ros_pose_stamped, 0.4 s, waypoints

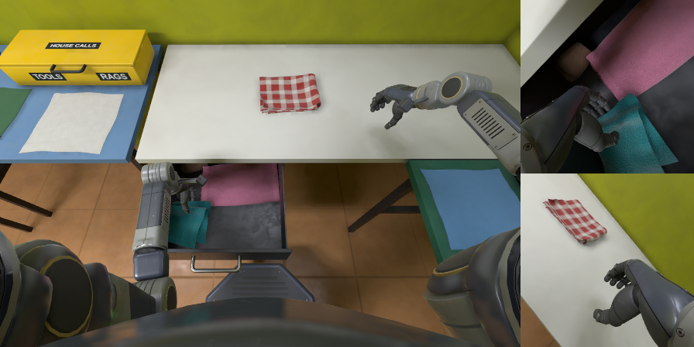R 593 -376 882, 3 1 -100, 94 34 3, 56, tips 15 11 125, 21 82 125, 4 82 125, -13 83 122, -27 85 110. L 389 248 661, -45 0 -89, -89 0 45, 41, tips 15 -19 124, 21 -74 125, 4 -75 125, -12 -75 122, -28 -77 109. Base. Head 0 62. Camera 98 -1 1444, 47 0 -88, 0 -100 0
right_pose: {position: {x: 0.5928, y: -0.3756, z: 0.8823}, orientation: {x: 0.573, y: 0.819, z: 0.013, w: 0.009}}
right_gripper: {position: 0.0563}
right_thumb: {thumb_x: 0.0149, thumb_y: 0.0111, thumb_z: 0.1247}
right_index: {index_x: 0.0213, index_y: 0.0823, index_z: 0.1253}
right_middle: {middle_x: 0.0040, middle_y: 0.0825, middle_z: 0.1254}
right_ring: {ring_x: -0.0128, ring_y: 0.0829, ring_z: 0.1218}
right_little: {little_x: -0.0275, little_y: 0.0853, little_z: 0.1096}
left_pose: {position: {x: 0.3892, y: 0.2476, z: 0.6612}, orientation: {x: 0.687, y: -0.688, z: -0.164, w: 0.165}}
left_gripper: {position: 0.0405}
left_thumb: {thumb_x: 0.0150, thumb_y: -0.0189, thumb_z: 0.1241}
left_index: {index_x: 0.0208, index_y: -0.0743, index_z: 0.1254}
left_middle: {middle_x: 0.0040, middle_y: -0.0745, middle_z: 0.1255}
left_ring: {ring_x: -0.0124, ring_y: -0.0750, ring_z: 0.1218}
left_little: {little_x: -0.0276, little_y: -0.0767, little_z: 0.1091}
base: {forward: 0.0000, left: 0.0000, turn_left: 0.000}
head: {pan: -0.001, tilt: 1.083}

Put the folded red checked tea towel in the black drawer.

right_pose: {position: {x: 0.5929, y: -0.3758, z: 0.8822}, orientation: {x: 0.573, y: 0.819, z: 0.013, w: 0.009}}
right_gripper: {position: 0.0561}
right_thumb: {thumb_x: 0.0150, thumb_y: 0.0112, thumb_z: 0.1247}
right_index: {index_x: 0.0213, index_y: 0.0825, index_z: 0.1253}
right_middle: {middle_x: 0.0040, middle_y: 0.0826, middle_z: 0.1254}
right_ring: {ring_x: -0.0128, ring_y: 0.0823, ring_z: 0.1216}
right_little: {little_x: -0.0274, little_y: 0.0853, little_z: 0.1096}
left_pose: {position: {x: 0.4069, y: 0.2452, z: 0.6913}, orientation: {x: 0.702, y: -0.703, z: -0.082, w: 0.081}}
left_gripper: {position: 0.0404}
left_thumb: {thumb_x: 0.0148, thumb_y: -0.0186, thumb_z: 0.1242}
left_index: {index_x: 0.0207, index_y: -0.0742, index_z: 0.1254}
left_middle: {middle_x: 0.0039, middle_y: -0.0746, middle_z: 0.1258}
left_ring: {ring_x: -0.0126, ring_y: -0.0756, ring_z: 0.1216}
left_little: {little_x: -0.0275, little_y: -0.0764, little_z: 0.1094}
base: {forward: 0.0000, left: 0.0002, turn_left: 0.000}
head: {pan: -0.001, tilt: 1.081}
